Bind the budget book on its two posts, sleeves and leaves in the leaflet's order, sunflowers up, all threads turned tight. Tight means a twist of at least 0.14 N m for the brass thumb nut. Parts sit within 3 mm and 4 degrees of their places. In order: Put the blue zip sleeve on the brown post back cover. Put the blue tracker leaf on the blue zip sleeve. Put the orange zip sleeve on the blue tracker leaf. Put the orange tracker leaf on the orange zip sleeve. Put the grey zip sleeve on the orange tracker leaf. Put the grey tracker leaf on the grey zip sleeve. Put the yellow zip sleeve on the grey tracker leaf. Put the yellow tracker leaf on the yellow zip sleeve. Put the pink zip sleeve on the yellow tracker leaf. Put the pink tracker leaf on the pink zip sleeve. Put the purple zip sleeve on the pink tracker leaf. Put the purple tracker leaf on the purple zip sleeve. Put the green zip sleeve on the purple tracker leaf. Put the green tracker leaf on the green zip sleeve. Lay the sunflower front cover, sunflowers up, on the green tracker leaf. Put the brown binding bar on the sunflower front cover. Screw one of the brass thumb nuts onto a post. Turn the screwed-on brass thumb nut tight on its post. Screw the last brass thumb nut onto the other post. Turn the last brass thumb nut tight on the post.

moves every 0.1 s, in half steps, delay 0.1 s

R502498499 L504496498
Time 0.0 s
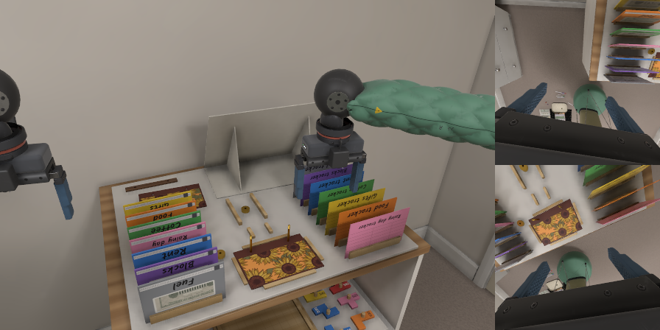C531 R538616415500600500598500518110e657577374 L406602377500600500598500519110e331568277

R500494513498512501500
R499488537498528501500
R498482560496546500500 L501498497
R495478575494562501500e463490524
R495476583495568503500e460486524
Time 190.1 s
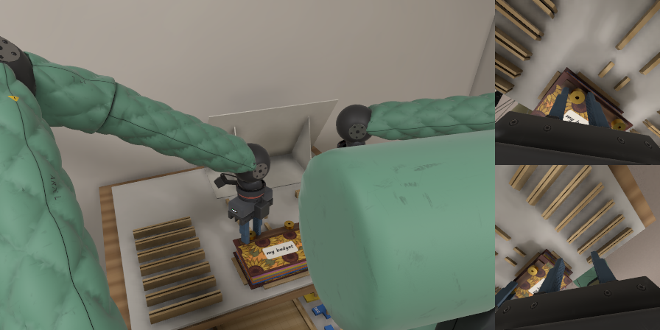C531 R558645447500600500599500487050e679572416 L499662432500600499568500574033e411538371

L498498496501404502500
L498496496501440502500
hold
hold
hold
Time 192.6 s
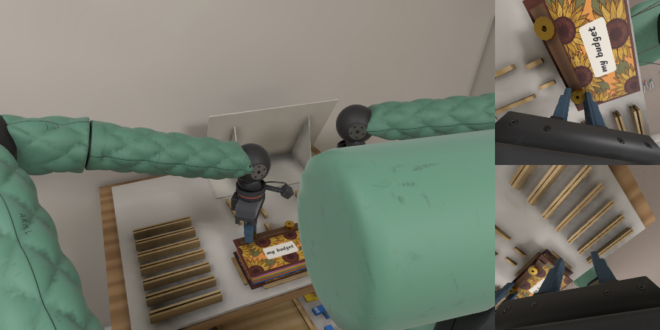C531 R558645447500600500599500487050e680572416 L499662432499600500468500405025e395565374

L501498497500562500500
L501498497500562500500
L501498497499562498500e497524506
L500498496500564500500
L500498496500562500500
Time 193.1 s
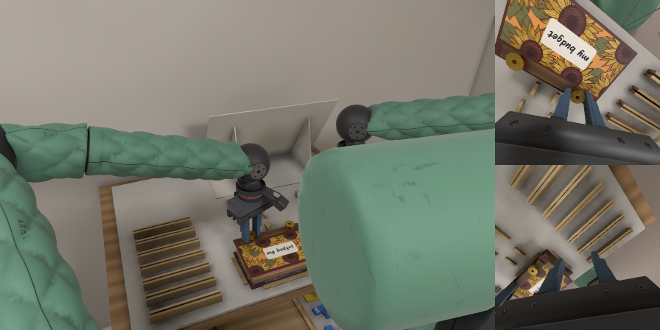C531 R558645447500600500599500487050e680572416 L499662432500600500421500439025e393569374

L500498496500560500500e499522507
L499498498500476500500e508500507
hold
hold
hold
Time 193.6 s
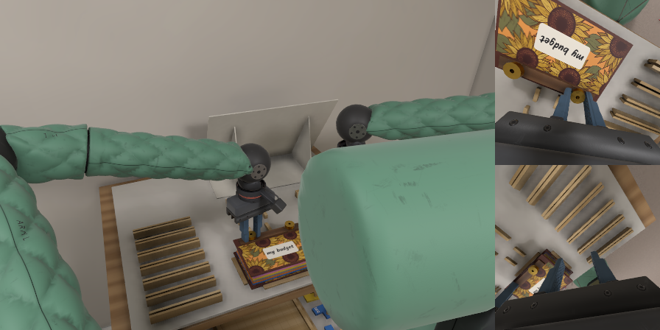C531 R558645446500600500599500487050e680572416 L499662432500600500416500446025e393570374

hold
L499496498500524500500
L499496498500552500500
L499498498502564499500e498520505
L498498496502564499500
L500496496500564500500
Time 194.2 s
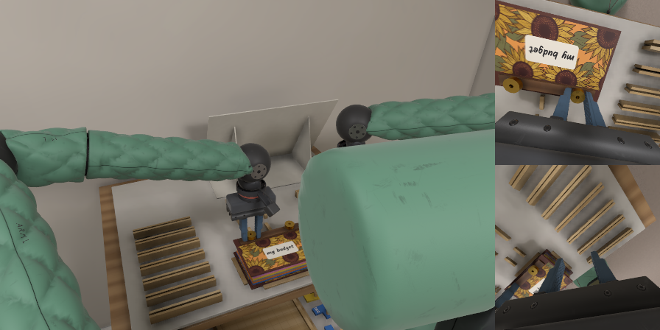C531 R558645447500600500599500487050e679572416 L499662433500600500404500473025e392572374

L500496496500560500500e501518506
L499498498500538500500
hold
L498498496500502500504
hold
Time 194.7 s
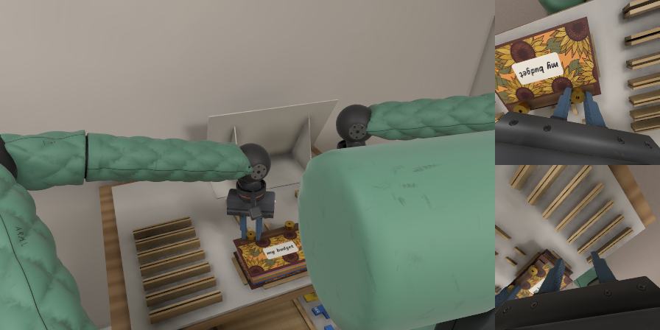C531 R558645447500600500599500487050e680572416 L499662432500600500401500513025e391574375

hold
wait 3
L498498496500500500535
hold
hold
hold
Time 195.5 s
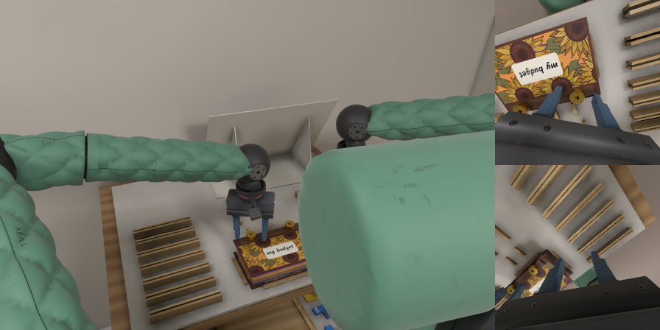C531 R558645447500600500599500487050e679572416 L499662432500600500401500513060e391574374

L499486498
L497466495
L483454486
L462454473e471484468
L446460459e456486453
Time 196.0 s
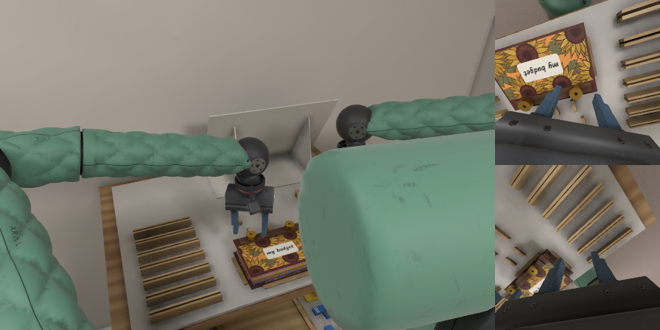C531 R558645447500600500599500487050e679572416 L497657431500600500401500513060e389572372

L439470454e451494447
L437476455e450500445
L437478455e451502443
L441478454e453504443
L445480457e457506446
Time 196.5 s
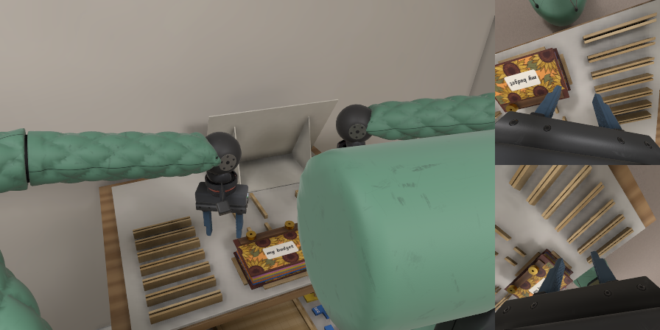C531 R558645447500600500599500487050e680572416 L481649420500600501401500513060e375568355

L453482464e466504455
L463486474e478504468
L478492485e486506483
Le496506497
L498496496
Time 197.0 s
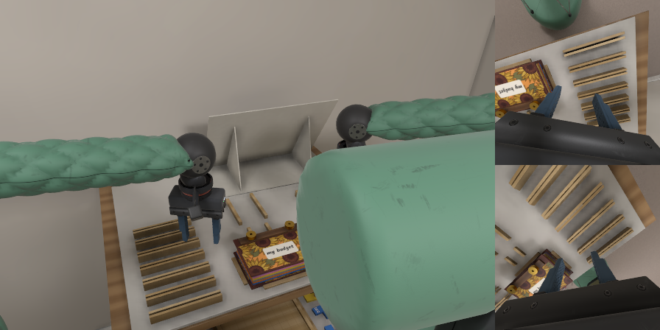C531 R558645446500600500599500487050e680573416 L471645412500600501401500513060e367568343

L501496497
hold
hold
hold
hold
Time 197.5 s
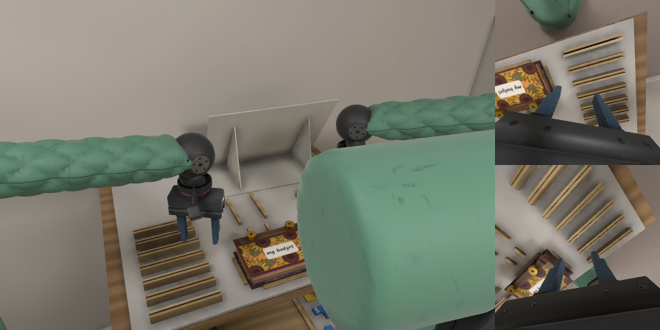C531 R558645447500600500599500487050e680573416 L470645412500600500401500513060e367568343

hold
hold
hold
hold
hold
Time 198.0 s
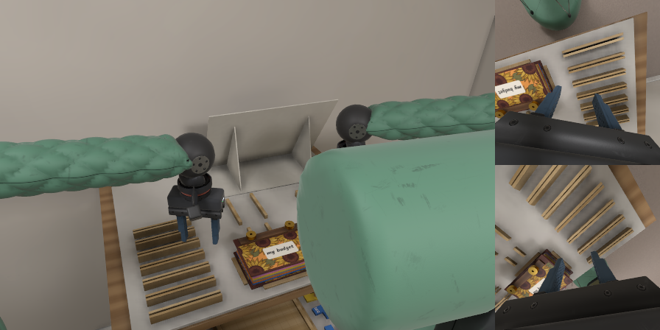C531 R558645447500600500599500487050e680573416 L470645412500600500401500513060e367568343

done
